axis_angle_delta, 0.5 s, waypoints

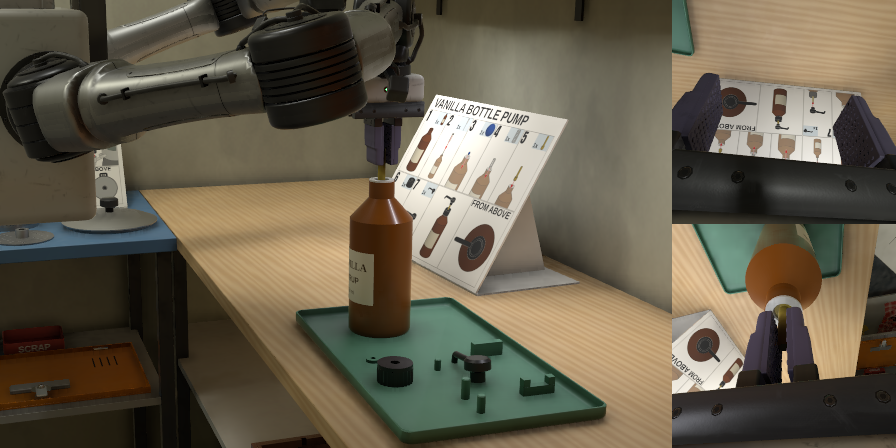R 444 -268 244, 0 0 -100, -100 2 0, 9. L 449 -1 306, 0 0 -100, 0 100 0, 94. Base. Camera -35 -1460 443, 32 92 -22, 94 -33 1

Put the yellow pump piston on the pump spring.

right position: 0.0 0.0 0.0; gripper: 5.6
base: 0.0 0.0 0.0
